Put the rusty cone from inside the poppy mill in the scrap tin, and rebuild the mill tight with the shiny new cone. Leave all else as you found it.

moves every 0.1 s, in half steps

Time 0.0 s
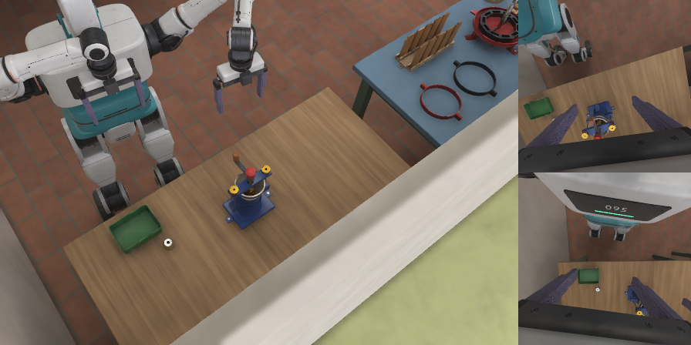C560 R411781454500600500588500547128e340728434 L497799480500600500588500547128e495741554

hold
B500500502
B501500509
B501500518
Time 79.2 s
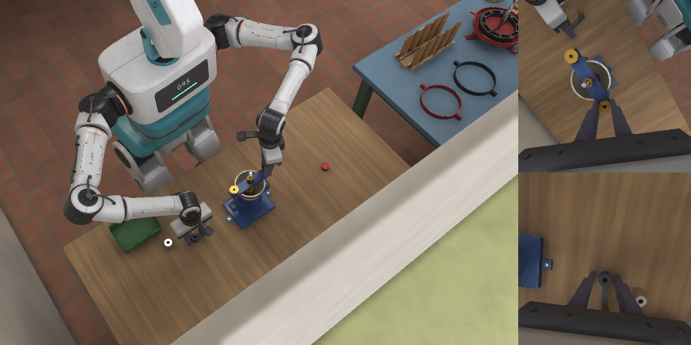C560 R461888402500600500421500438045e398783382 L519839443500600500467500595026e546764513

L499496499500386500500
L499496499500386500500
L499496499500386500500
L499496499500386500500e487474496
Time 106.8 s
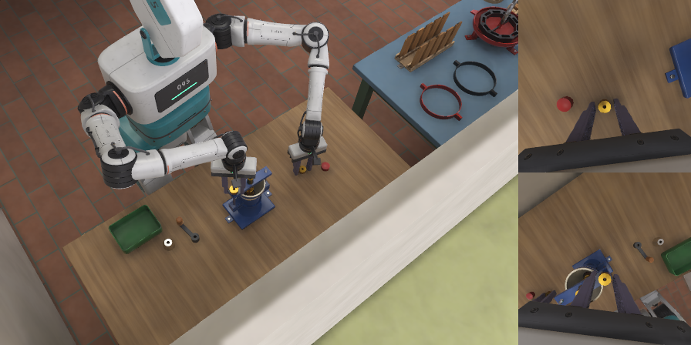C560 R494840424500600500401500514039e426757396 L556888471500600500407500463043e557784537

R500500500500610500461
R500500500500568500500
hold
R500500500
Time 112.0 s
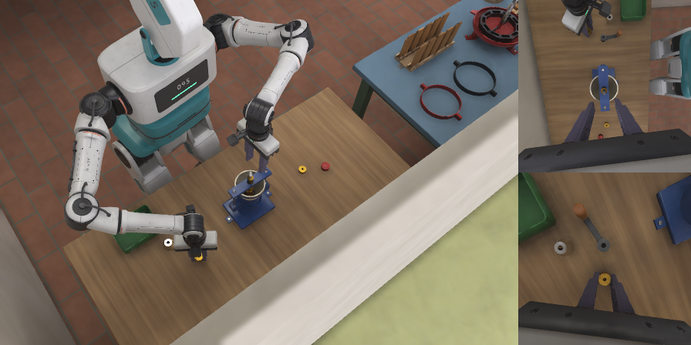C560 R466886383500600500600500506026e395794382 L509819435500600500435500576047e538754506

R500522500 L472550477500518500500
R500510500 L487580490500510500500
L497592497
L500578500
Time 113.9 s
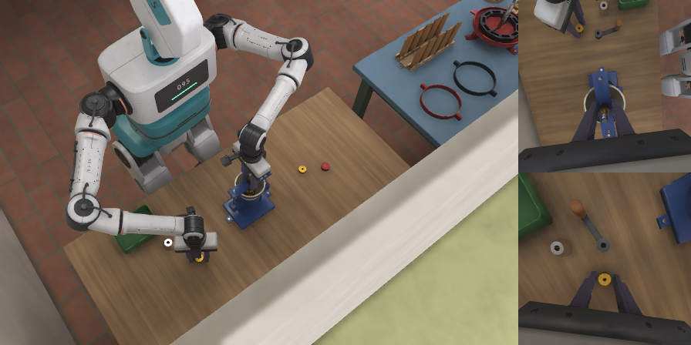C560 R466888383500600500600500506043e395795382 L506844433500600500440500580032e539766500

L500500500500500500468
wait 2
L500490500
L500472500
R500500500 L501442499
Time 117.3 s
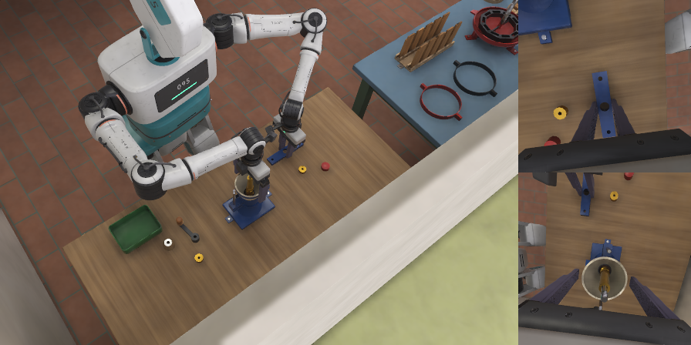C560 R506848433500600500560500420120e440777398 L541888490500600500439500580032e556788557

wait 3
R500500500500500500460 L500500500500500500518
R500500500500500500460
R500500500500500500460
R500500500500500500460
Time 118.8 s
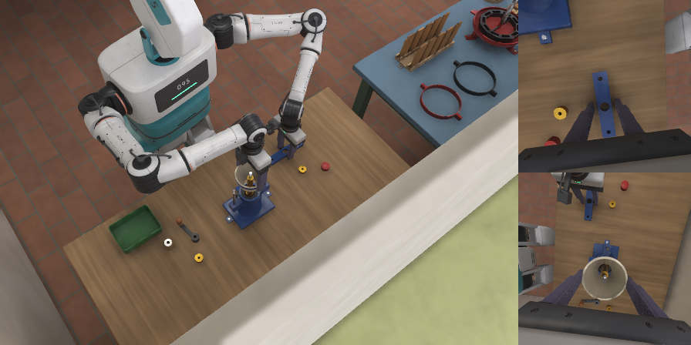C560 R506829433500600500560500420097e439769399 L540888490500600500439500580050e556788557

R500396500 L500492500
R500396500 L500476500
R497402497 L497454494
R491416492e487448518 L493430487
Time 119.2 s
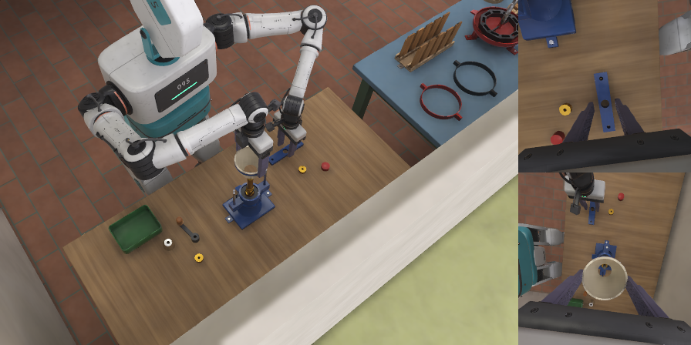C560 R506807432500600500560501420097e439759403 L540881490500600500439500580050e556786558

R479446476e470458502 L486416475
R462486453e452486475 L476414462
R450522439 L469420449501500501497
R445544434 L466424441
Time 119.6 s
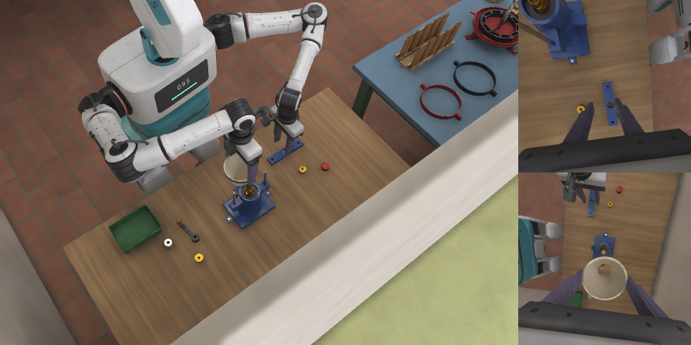C560 R497806422500600500560500420097e430755399 L535862480500600500439500580050e556779552

R445558434 L464428436500500500500e497458432
R446562435 L463432435e493458431
R445562437 L462434434500500500497e488462429
R446562438 L459434434e483464427
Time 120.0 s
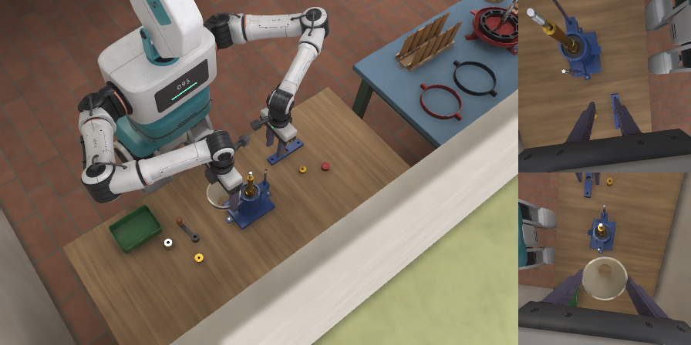C560 R485820407500600500560500420097e415763389 L526847466500600500439500579044e555770537

R446564438 L460434432e479464431
R446564438 L460434432
R447562437 L460436432
R447562437 L459436431
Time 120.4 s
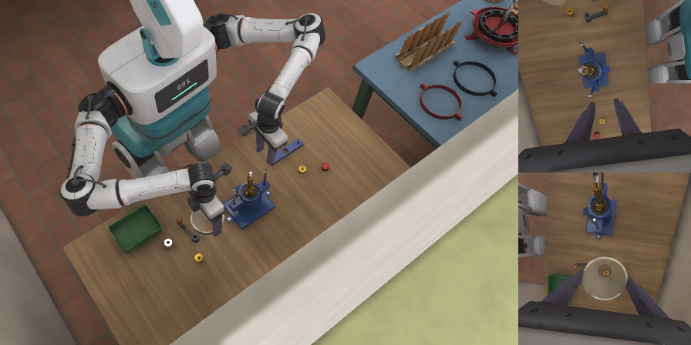C560 R473834393500600500560500420097e400772384 L517832451500600501439499579044e549762521

R446564438 L459442431500502500497
R446562438 L459448428
R447562437e445526499 L462468434
R447562437e451522502 L469500446
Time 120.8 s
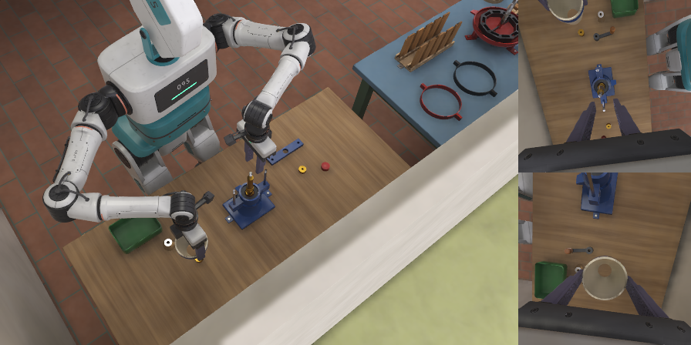C560 R461849379500600501560500420097e387780382 L508823436500600501440499580041e540758506

R447564439e451524504 L479534465497500500500
R449568441e462526504 L493564484
R453568442 L500572497
R457570449 L500562500
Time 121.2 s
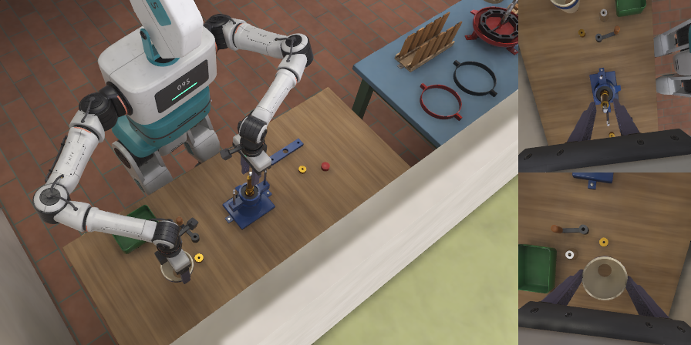C560 R450864366500600501560501420097e379785383 L506836433500600500440500580041e538763501

R467564462 L500544500
R483552480 L500526500e503504500
R496536493 L500514503
R500522500
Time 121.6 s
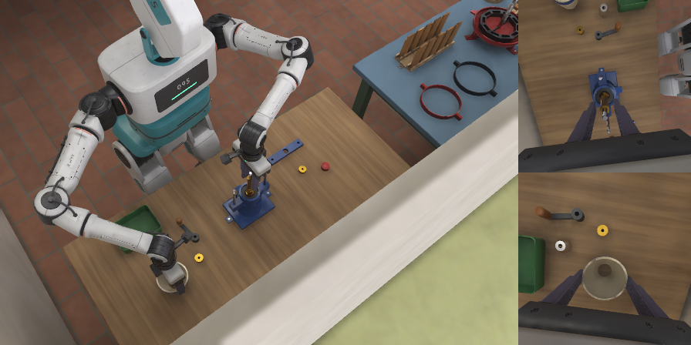C560 R447875362500600500560500420097e377789384 L506841433500600500440500580041e539765500

R500512500
R500504500
R500500500500498500500
hold
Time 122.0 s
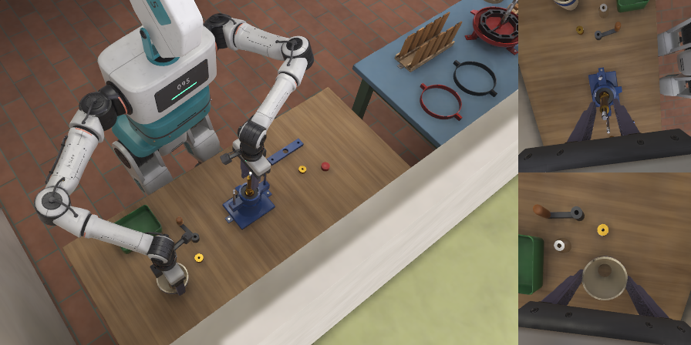C560 R447876362500600500561500421097e377790384 L506841433500600500440500580041e539765500

hold
R500502500500500500523 L501500499500500500460
hold
hold
hold
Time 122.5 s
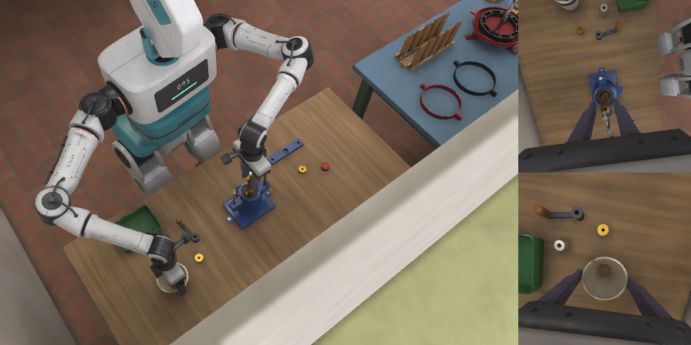C560 R447876362500600500561500421116e377790384 L506841433500600500440500580041e539765500

hold
hold
R500496500 L500496500
R500482500 L500482500
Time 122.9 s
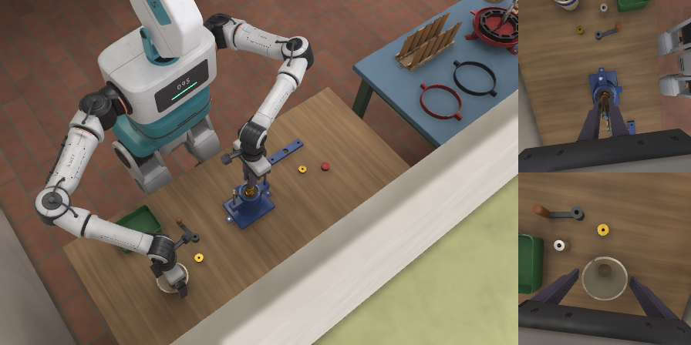C560 R447876362500600500561500421120e377790384 L506841433500600500440500580019e539765500

R503466503 L500460500
R511452514500500497500 L500430500
R524446530503500497496 L500404500
R543452551504502496500 L500392500
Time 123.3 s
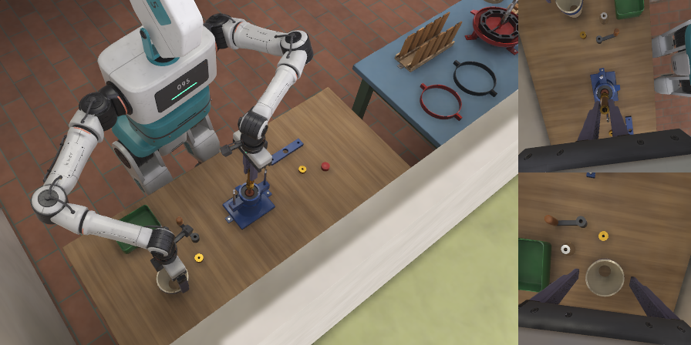C560 R449866365501600501561500421120e377787384 L506827433500600500440500580019e538759501

R560464571506500494492 L500390500
R568472579506500491500e537488494 L500396500
R571478582507500490495e542488494 L501408501
R570482583510500490500 L518444504
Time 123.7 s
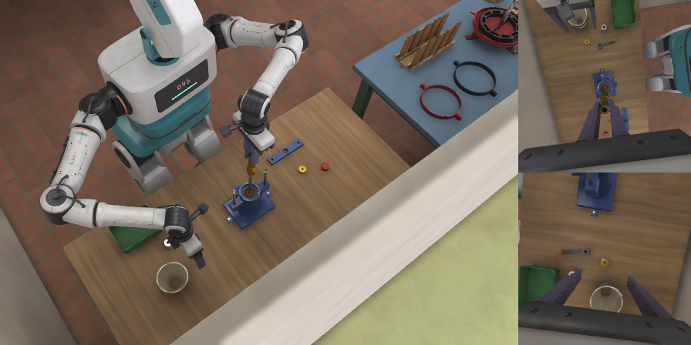C560 R464860382507600505560500420107e384785382 L506804433500600500440500580019e533750502

R571482582508500489496 L537482508
R570484583508500489500 L559524514
R571484585508500489495 L575552518
R572484583508500489500 L579568520e541534535
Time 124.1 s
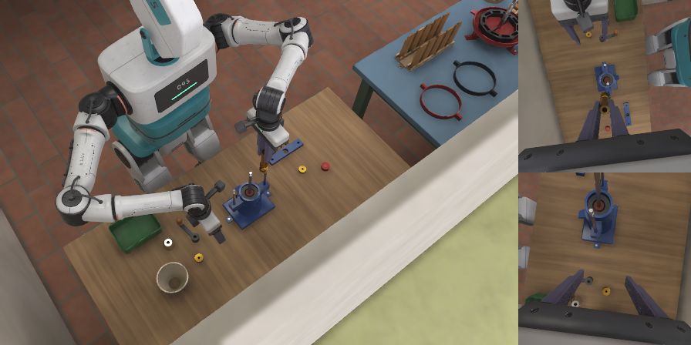C560 R479856401515598511560500420098e395785382 L518807436500600500440500580019e538753507

R571484582508500489496e557496503 L579574520e537534534
R568486582508500489500e561494507 L578574518
R571486582508500489497 L578574518
R571492582507500490500 L578574518
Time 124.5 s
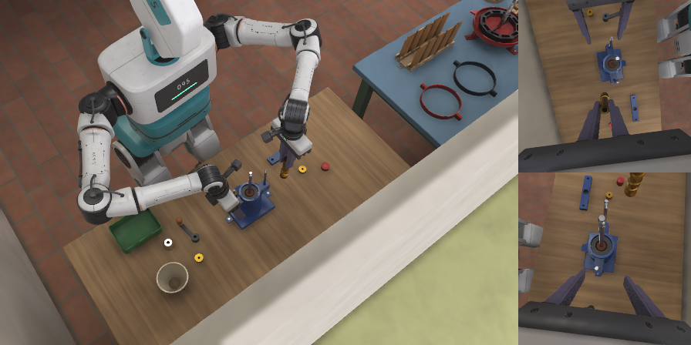C560 R495852419523596517560500420091e409784383 L536824440500600500440500580019e546762514

R567500578507500493500 L578574521
R551516562506500494500 L578574521
R534532542503500494500 L578574518
R517546520 L576574517
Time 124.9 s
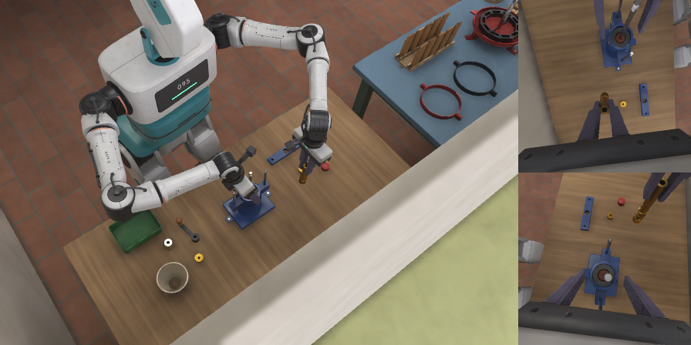C560 R507856433527594520560500420091e421787387 L554841444499600500440500580019e551771519

R506550506 L575576518
R500538500501500499500 L569580518
R499522499 L564580515
R499510499 L544570510
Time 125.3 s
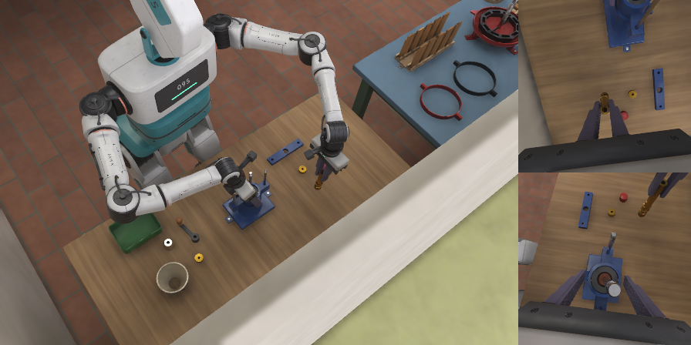C560 R507864434527594521560500420091e422791387 L567857448499600500440499580019e553781521

L523558506
L507538501
L503522500
L500508500
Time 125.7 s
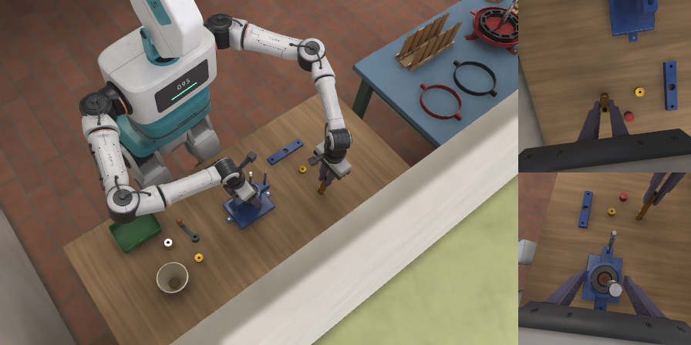C560 R507865434527594521560500420091e422792387 L572869449500600500440500580019e553786520

hold
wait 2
R500500500500500500460 L500500500500500500521
R500500500500500500460
R500500500500500500460
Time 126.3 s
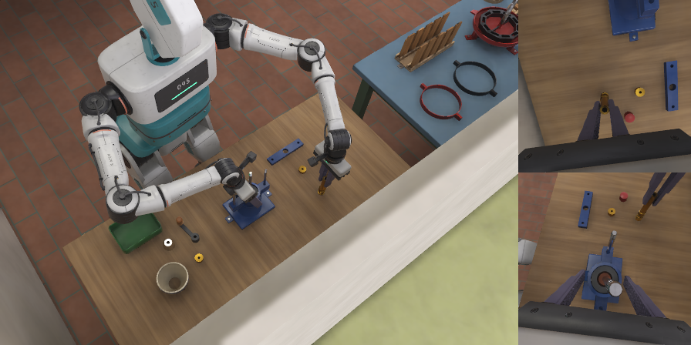C560 R507865434527594521560500420090e422792387 L572869449500600500440500580021e553786520

hold
R500500500500500500460
R500500500500500500490
R500490500500500500490
R500474500500500500490
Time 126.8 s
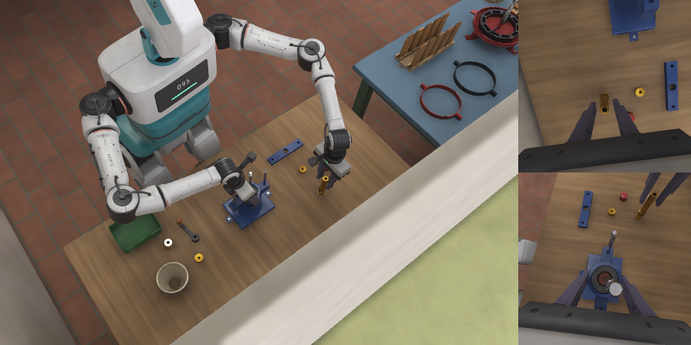C560 R507864434527594521560500420071e422791387 L572869449500600500440500580040e553786520

R503444500e499466499 Le500502500
R500414500
R500396500 Le499494496
R500390500
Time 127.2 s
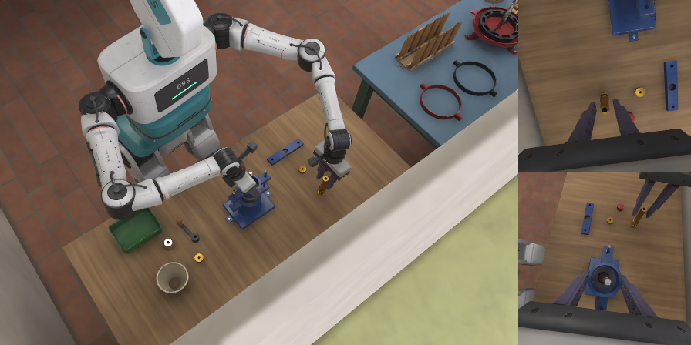C560 R507848433527594521560500420071e421783387 L572869449500600500440500580040e553786520

R500388500 L499490499
R500388500 L500472500
R500392500 L493450499
R499398499 L482430496499500501500
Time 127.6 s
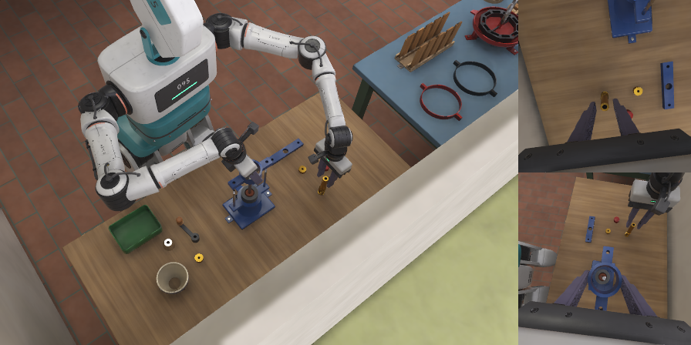C560 R507823433527594521560500420071e421772388 L572863448500600500440500580040e553783521

R496422484 L462422490497500506505e497456508
R490460462e480484497 L433426485496500507500e496460504
R484502436e466506486 L415434480494500509511e497470506
R479536422e458526480 L408440476493500510500e497474503
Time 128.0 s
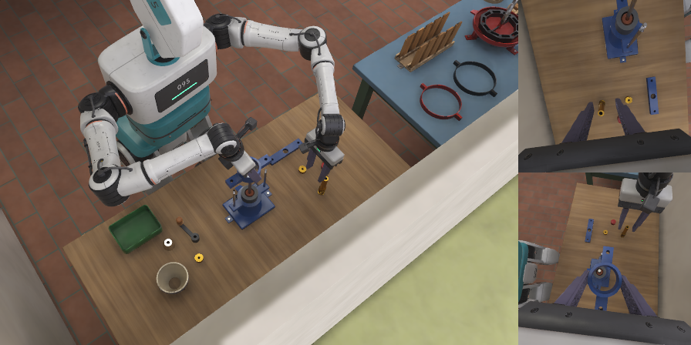C560 R505814425527594521560500420071e417768388 L559847445496600496440500580051e553775523

R477560418 L405444476493500513506e496480499
R479566419 L402446476492500514500e494478497
R477570421 L402448476492500514506
R477570424 L402448476490500513500
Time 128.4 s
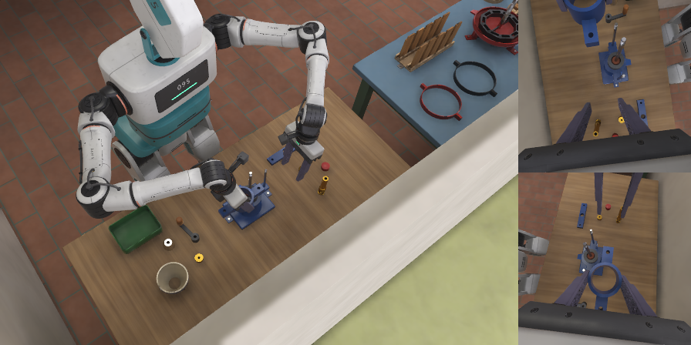C560 R500829408527594521560500420071e408778384 L537835440487599490440500580063e552770522

R477570421 L398454475490500513505
R477572421 L395466475492500514500
R479572422 L402496476493500513505
R479570425 L416532479493500510500
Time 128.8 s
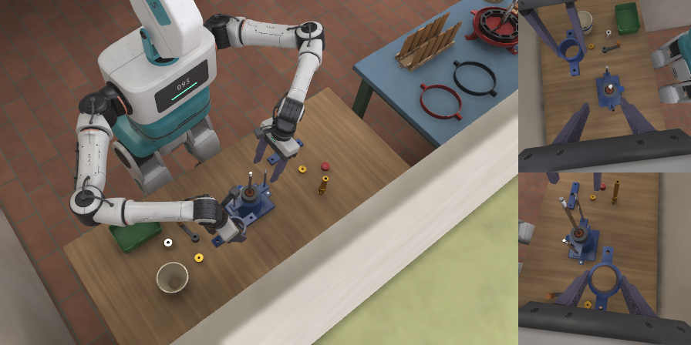C560 R495845390527594521560500420071e402786382 L515828435478596484440500580073e550768518

R479570422 L439566485494500509503
R479570422 L463590492494500509500
R480572424 L484604496496500507500e510550501
R479574425 L497606500497500503500e506546497
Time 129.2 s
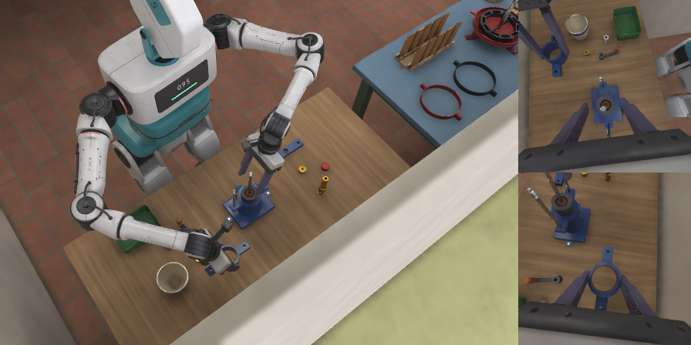C560 R490862373527594521560501420071e401794382 L506847432473594480440499580076e551777516

R480574429 L499594501
R481576436 L499572501
R486570452 L500550500
R493558473 L500530500
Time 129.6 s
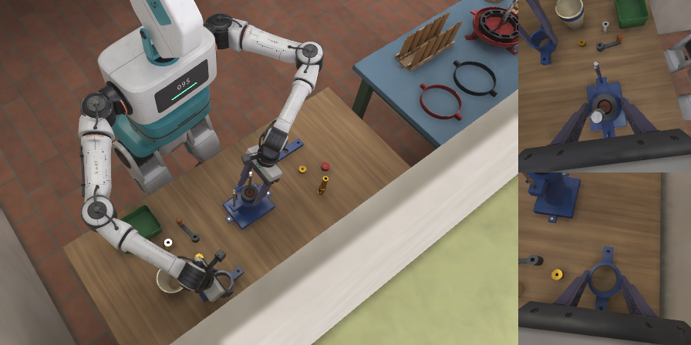C560 R486879359527594521560501420071e405801384 L505864432472594480440500580076e551785515

R499540490 L501516501
R500522497
R500510500
R500502500
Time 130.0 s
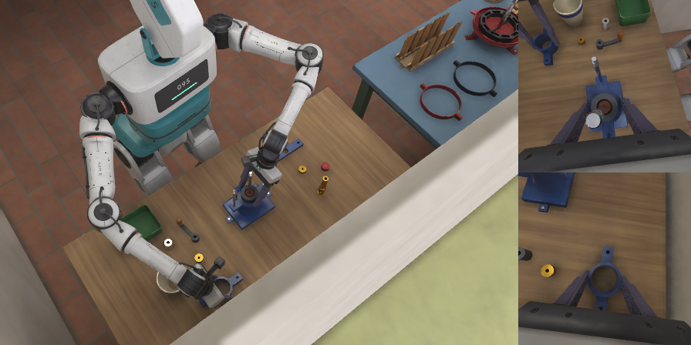C560 R486886358527594521560500420071e407805385 L505866432473594480440500580076e551787515

hold
hold
R501502501500498500518 L500500500500500500460
L500500500500500500460
R501502501500500500500 L500500500500500500460
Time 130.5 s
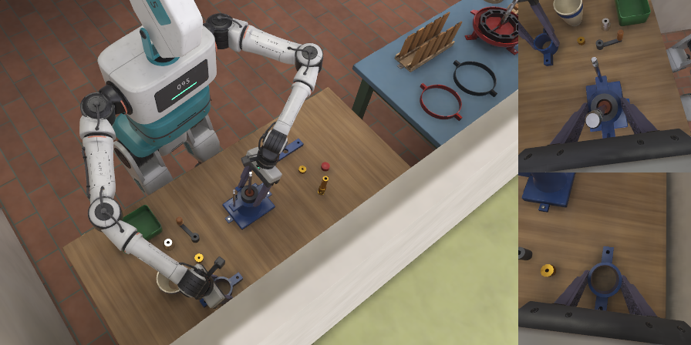C560 R486886358527594521561500421071e407805385 L505866432473594479440500580076e551787515

hold
L500500500500500500460
L500500500500500500460
L500500500500500500490
L500500500500500500490
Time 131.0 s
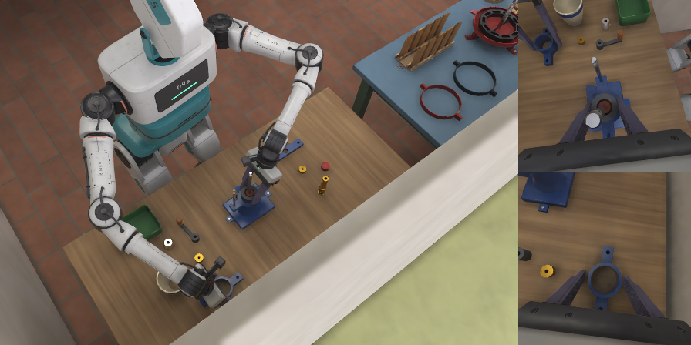C560 R486886358527594521561500420089e407805385 L505866432473594479440500580058e551787515

R499490499 L500490500500500500490
R499474499 L500476500
R500450506 L500450500
R504428516 L500424500
